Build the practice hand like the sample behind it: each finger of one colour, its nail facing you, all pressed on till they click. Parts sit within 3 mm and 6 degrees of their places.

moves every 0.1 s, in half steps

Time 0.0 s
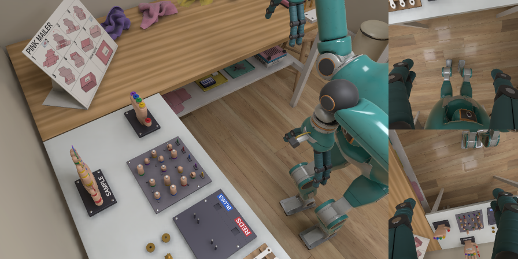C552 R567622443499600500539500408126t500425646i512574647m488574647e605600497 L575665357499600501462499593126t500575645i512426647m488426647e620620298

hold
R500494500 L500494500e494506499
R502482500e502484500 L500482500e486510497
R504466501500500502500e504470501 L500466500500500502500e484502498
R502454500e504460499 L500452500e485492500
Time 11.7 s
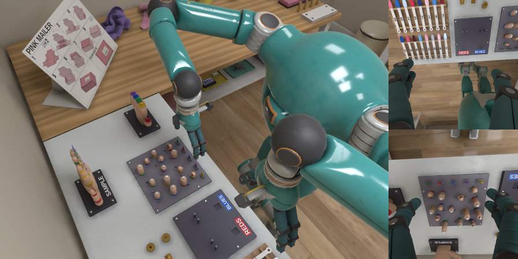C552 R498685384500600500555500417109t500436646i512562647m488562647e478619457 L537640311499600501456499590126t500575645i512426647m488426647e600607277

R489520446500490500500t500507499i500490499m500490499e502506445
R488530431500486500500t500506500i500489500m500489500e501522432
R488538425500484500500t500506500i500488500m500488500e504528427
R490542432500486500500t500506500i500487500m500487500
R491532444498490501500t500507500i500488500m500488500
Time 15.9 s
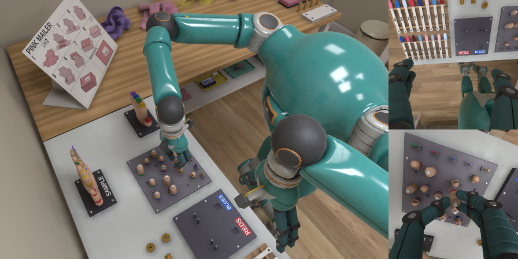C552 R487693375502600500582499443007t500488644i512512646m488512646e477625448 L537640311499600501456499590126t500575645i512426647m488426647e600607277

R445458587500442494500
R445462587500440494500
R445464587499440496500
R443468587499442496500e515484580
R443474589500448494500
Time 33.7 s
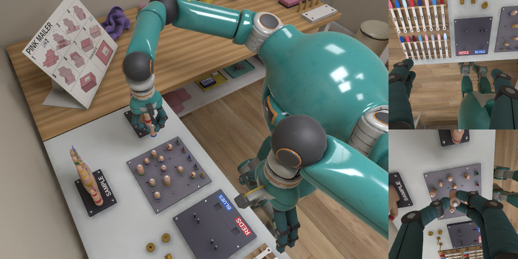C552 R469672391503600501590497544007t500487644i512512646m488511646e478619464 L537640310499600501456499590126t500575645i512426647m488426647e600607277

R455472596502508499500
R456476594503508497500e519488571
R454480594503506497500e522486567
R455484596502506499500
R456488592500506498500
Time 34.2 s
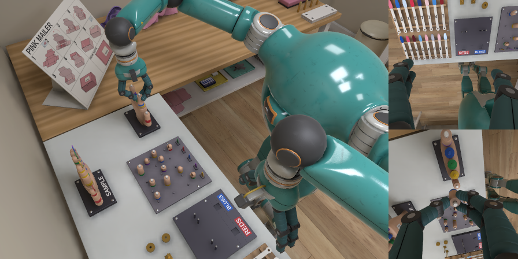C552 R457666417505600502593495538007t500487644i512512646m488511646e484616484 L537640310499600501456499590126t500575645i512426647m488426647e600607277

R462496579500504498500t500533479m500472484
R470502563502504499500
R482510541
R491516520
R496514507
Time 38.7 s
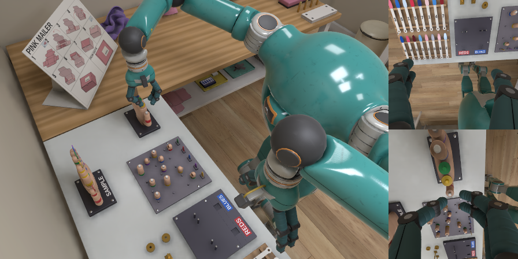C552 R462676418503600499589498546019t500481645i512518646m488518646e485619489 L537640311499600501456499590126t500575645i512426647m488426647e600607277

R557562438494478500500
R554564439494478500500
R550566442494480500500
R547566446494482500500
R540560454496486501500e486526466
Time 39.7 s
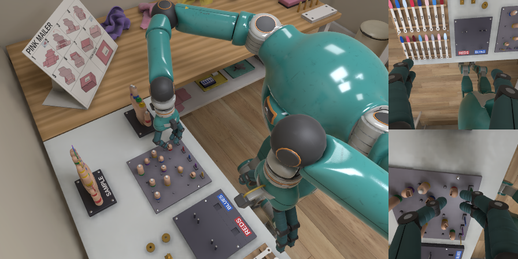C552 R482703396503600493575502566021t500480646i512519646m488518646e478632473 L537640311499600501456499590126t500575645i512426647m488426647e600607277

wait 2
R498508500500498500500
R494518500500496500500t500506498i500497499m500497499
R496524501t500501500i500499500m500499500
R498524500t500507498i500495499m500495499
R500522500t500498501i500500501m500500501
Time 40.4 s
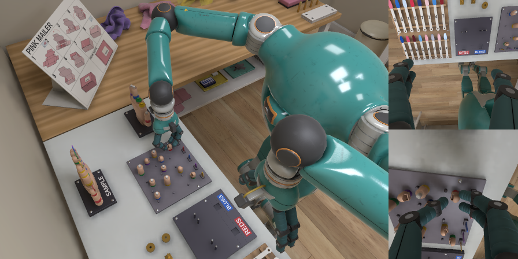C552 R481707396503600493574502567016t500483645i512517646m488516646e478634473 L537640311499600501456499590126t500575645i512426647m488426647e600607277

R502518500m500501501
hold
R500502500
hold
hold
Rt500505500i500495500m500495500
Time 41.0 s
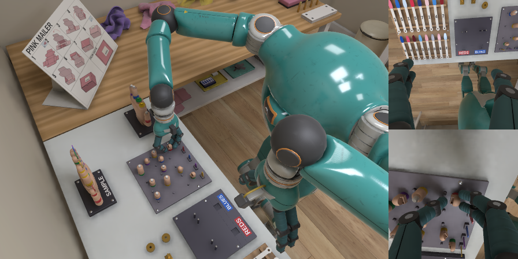C552 R481710396503600493574502567018t500482646i512517647m488517647e478636473 L537640311499600501456499590126t500575645i512426647m488426647e600607277

hold
Rt500505500i500494500m500494500
Rt500505500i500494500m500494500
Rt500501500i500499500m500497500
Rt500515493i500489495m500489495
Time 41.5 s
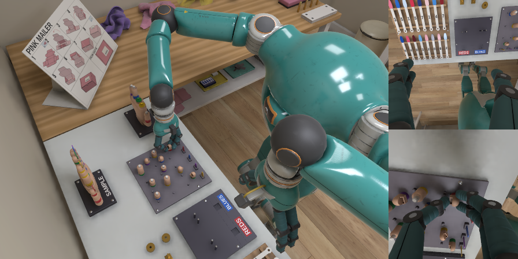C552 R481709396503600493574502567009t500486646i512512647m488512648e478636473 L537640311499600501456499590126t500575645i512426647m488426647e600607277

Rt500528484i500479489m500479489
Rt500536474i500471483m500471483
R500494500500498500500t500534476
R500480500m500471483
R498470501500486502500t500530481i500474486m500471484
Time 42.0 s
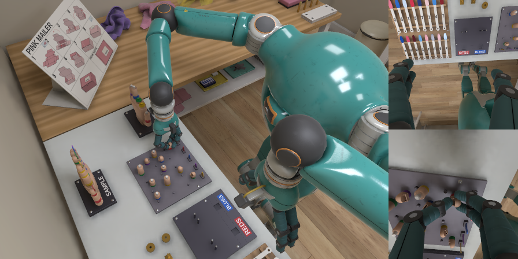C552 R481708396503600493573502568003t500491643i512510646m488511647e478635473 L537640311499600501456499590126t500575645i512426647m488426647e600607277

R497466505501466502500t500525486i500478489m500475487
R492464508501448504500t500522488i500480490m500477488
R489462512500434506500
R486464513500426506500
R486468515500424506500e505480512
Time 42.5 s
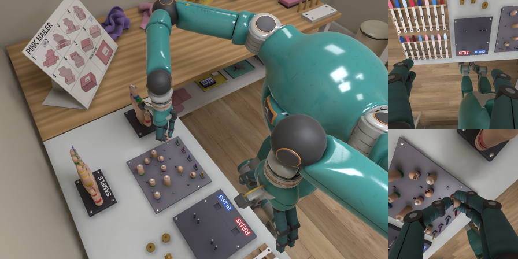C552 R478698399501600495531505595003t500490644i512510646m488511647e479630476 L537640311499600501456499590126t500575645i512426647m488426647e600607277

R486472515500424506500t500525486i500479490m500476488e506478516
R486474515502422507500t500528483i500476487m500473485
R486474515502422507500t500530481i500475486m500472484
R486476513502422507500t500531480i500474485m500471483
R486478513505422505500t500532479i500472485m500470482
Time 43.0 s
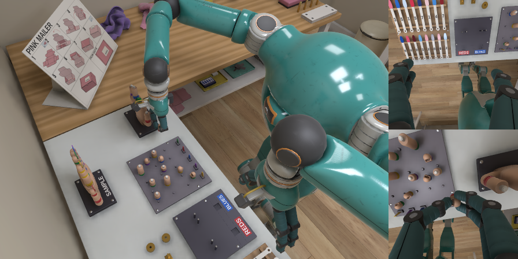C552 R474690403496600496453502588003t500490644i512509646m488511647e480626480 L537640311499600501456499590126t500575645i512426647m488426647e600607277

R486478515505422505500
R486478515505422505500i500473485m500469482e507484514
R485478517507422506500
R485478517507422506500
R485480517507422506500
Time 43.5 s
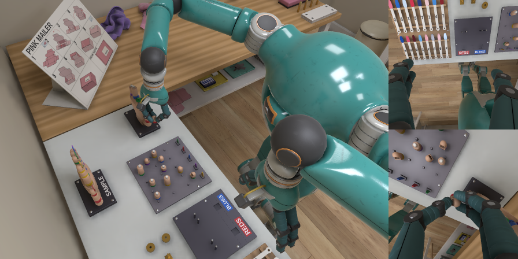C552 R470684408493600497406494534002t500490644i512509646m488511647e482623483 L537640310499600501456499590126t500575645i512426647m488426647e600607277

R483478516507422504500
R483476518507422504500
R483478520507424504500
R480478522509424504500
R478478523509432504500e507490514
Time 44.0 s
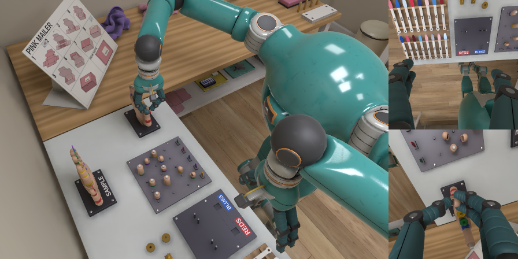C552 R465678413489599498406489469002t500490644i512509646m488511647e484622487 L537640311499600501456499590126t500575645i512426647m488426647e600607277

R478482521507444504500e509490513
R483492518506458501500e507492512
R491506512504472501500
R495506505501486502500
R498508501
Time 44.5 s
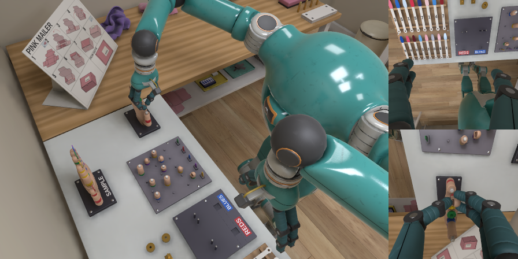C552 R462677417487599499422489438002t500490644i512509646m488511647e485621490 L537640311499600501456499590126t500575645i512426647m488426647e600607277

Rm500469481
R500500500500500500500
hold
R502500500498500500500
R504502499494498499500
R504506499490498498500
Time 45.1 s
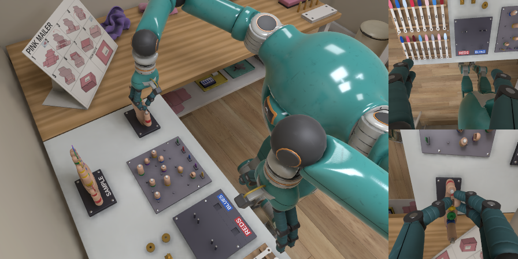C552 R462677417488599497423488438002t500490644i512509646m488511646e486621491 L537640310499600501456499590126t500575645i512426647m488426647e600607277

R506508501488498499500
R506510501488496499500
R502512500492498498500
R500514500496500499500
R500512500
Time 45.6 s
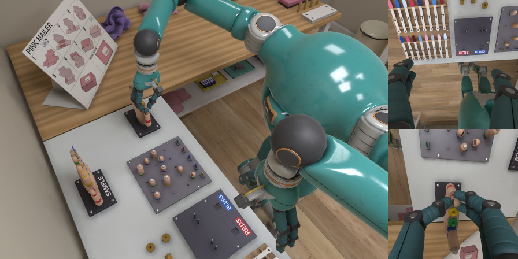C552 R463681417489599488424484438002t500490644i512509646m488511646e488622495 L537640310499600501456499590126t500575645i512426647m488426647e600607277

R500510500
R500510500t500531480m500468480
R500508500
hold
hold
hold
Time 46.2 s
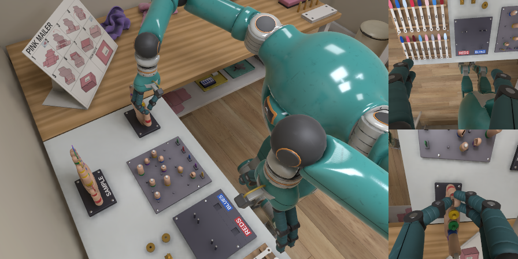C552 R463682417489599488424484438003t500490644i512509646m488511646e488623496 L537640311499600501456499590126t500575645i512426647m488426647e600607277

R500510500t500527484i500477487m500472483
R500520500t500522489i500481491m500476487
R500524500
R500532500t500525486i500479489m500473485
R500532502t500531480i500476487m500474486
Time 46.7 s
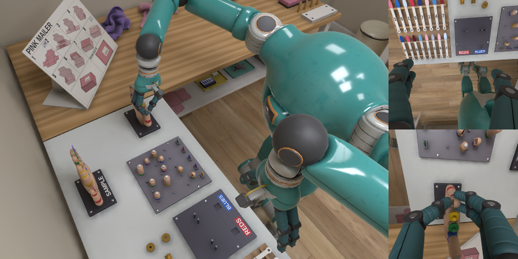C552 R463684417487598488424482438003t500489644i512508645m488510646e488623496 L537640311499600501456499590126t500575645i512426647m488426647e600607277

Rt500534477i500474485m500472485
R500518500
R500508500
R500502500m500471484
R500498500
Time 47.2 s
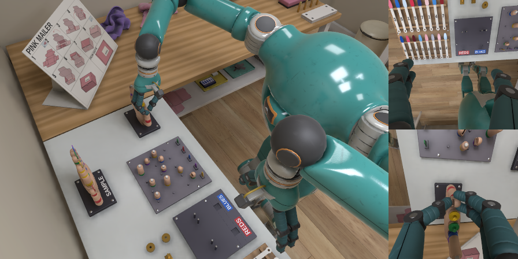C552 R463684417488599488424483438002t500490644i512508645m488511646e488623496 L537640311499600501456499590126t500575645i512426647m488426647e600607277

R500496500
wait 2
R500500498t500518490i500486493m500484493
R500498498t500501500i500499500m500499500
R500486500500502500500t500499500i500501500m500501500
R500472498499508498500t500498500i500502500m500502500
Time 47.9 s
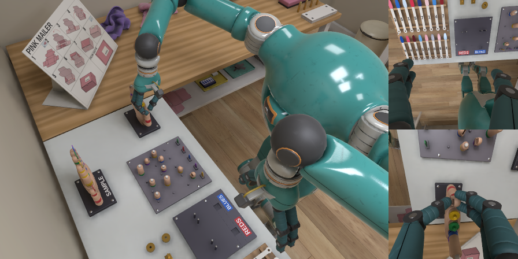C552 R463683417489599489423484438005t500489644i512510646m488512647e488623496 L537640311499600501456499590126t500575645i512426647m488426647e600607277

R503460497497526495500t500497499i500503499m500503499
R509464496496546493500t500497500i500505500
R516476487492562490500t500496501i500505500m500503500e500484492
R524486479491574487500t500496501m500502500
R528498478493578486500t500497501i500503500
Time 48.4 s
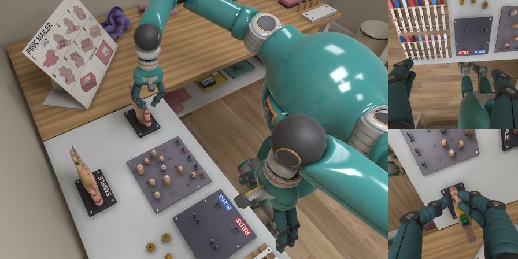C552 R466675414491599487403489480014t500484644i512515646m488516646e487620494 L537640311499600501456499590126t500575645i512426647m488426647e600607277

R526504480493580486500t500498501m500501500
R523510481493580486500i500501501
R523512483495580486500
R521514483495580486500t500499500e495498488
R520514484495580486500e495498486
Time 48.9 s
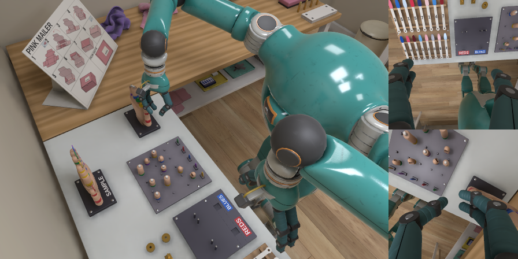C552 R473677409496599487415503552018t500482645i512517647m488517646e485620490 L537640311499600501456499590126t500575645i512426647m488426647e600607277

R518514486496582484500e495502488
R518516486496582484500e496504493
R518516486498580485500e495502488
R518518486500580485500e495500488
R518516486500580485500
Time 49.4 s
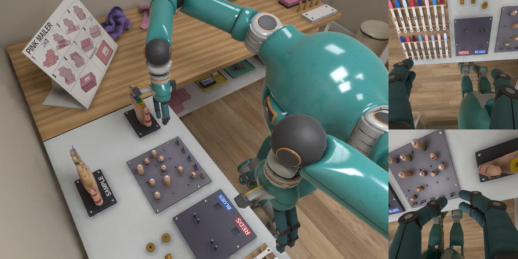C552 R478681405500599486475514596019t500481645i512517647m488517646e484621487 L537640311499600501456499590126t500575645i512426647m488426647e600607277

R517516488500580485500
R516518487500580484500
R516518485500580484500
R516518485502582484500
R518518486502582484500e495498486
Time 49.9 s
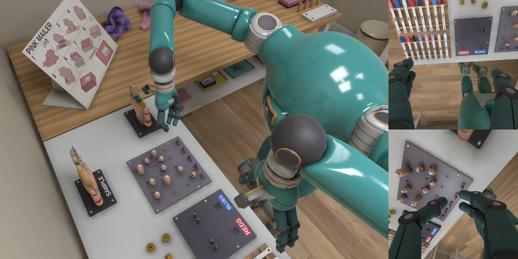C552 R483686401504599485550511586019t500481645i512517647m488517646e482623484 L537640311499600501456499590126t500575645i512426647m488426647e600607277

R518518486502580484500
R517518488504580484500
R518522486504580483500
R518524484504580483500
R518526484506578483500
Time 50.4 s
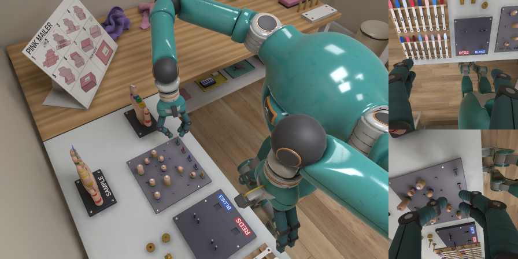C552 R488692397508598483596497528019t500481645i512517647m488517646e481624480 L537640311499600501456499590126t500575645i512426647m488426647e600607277

R520528486506576483500
R518528486505566487500e494506482
R516526487505554489500
R510522492502538492500
R505520497501522496500
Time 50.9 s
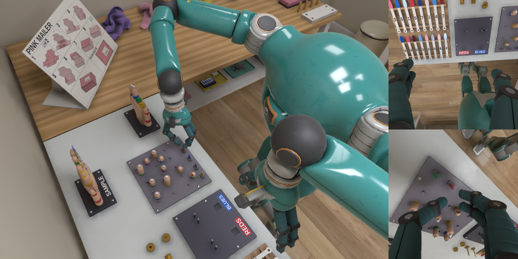C552 R492699393511598482595484473019t500481645i512517647m488517646e479627476 L537640310499600501456499590126t500575645i512426647m488426647e600607277

R502512499500510498500
R500504500
hold
hold
R500514502t500503499i500497499m500498500
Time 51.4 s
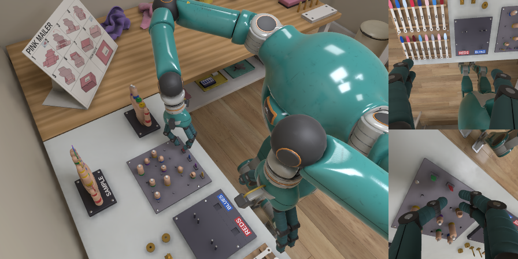C552 R492701393511598482594484469018t500481645i512517647m488517646e479627476 L537640311499600501456499590126t500575645i512426647m488426647e600607277

R501528502t500512495i500490496m500491497
R501530502t500504499i500496499m500497499
R502524500t500512495i500490496m500490496
R500514500t500499502i500501501m500500501
R500506500t500495503i500504502m500504502
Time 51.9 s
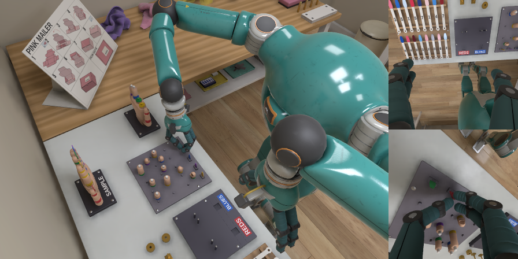C552 R493707394511598482594483469001t500491643i512509644m488510644e479631476 L537640311499600501456499590126t500575645i512426647m488426647e600607277

hold
hold
Rt500503501i500497501m500497501
Rt500505500i500495500
Rt500505500m500495500
Rt500506500i500494500m500494500
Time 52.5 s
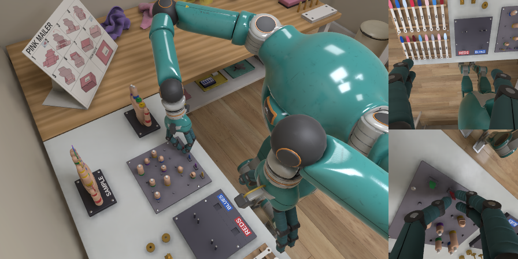C552 R493707394511598482594483469004t500489646i512510647m488511647e479631476 L537640311499600501456499590126t500575645i512426647m488426647e600607277

Rt500505500i500495500m500494500
Rt500504500i500495500m500494500
R500498500t500505498i500496498m500496498
R500490500t500509496i500493497m500494497
R498478501t500513493i500490495m500491495
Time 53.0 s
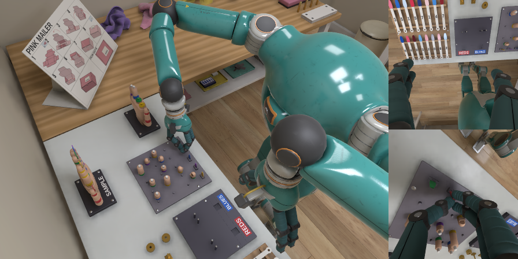C552 R493706394511598482594484469000t500495645i512505646m488504646e479630476 L537640311499600501456499590126t500575645i512426647m488426647e600607277

R490464506502500499500m500492496
R478452513503500497500
R462440528503500495500t500510495i500490496
R447430538504500493500e516462533
R437428544507500489500e515466529
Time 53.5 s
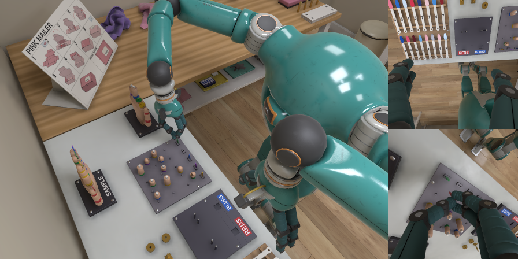C552 R485692399515598484593481468000t500496644i512505646m488503645e481623482 L537640311499600501456499590126t500575645i512426647m488426647e600607277

R435428546507500489500
R433432547506502491500
R433438545506502491500
R440450543506500493500
R450464535503500495500
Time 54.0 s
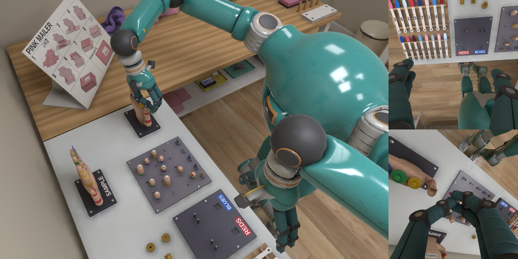C552 R467674412523597489591475467000t500496644i512505646m488503645e484619486 L537640311499600501456499590126t500575645i512426647m488426647e600607277

R467488525
R480506514502500500500
hold
R498504501502500500500
hold
